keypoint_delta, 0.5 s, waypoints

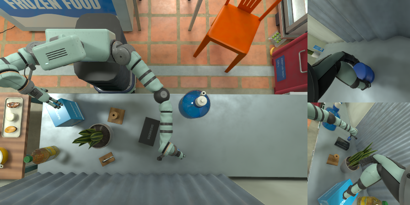R -484 843 123, 0 100 0, 71 0 -70, 81, tips 13 -10 103, 18 89 104, 4 90 105. L 136 1185 -183, 0 100 0, -89 0 46, 49, tips 13 -6 105, 18 -69 105, 4 -66 106. Base. Camera 1941, -1 99 12, 100 1 0

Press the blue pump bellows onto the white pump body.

R500500500t500500500m500500500 L501492501517500491481500509t503461490i499526494m500513496 B500500500
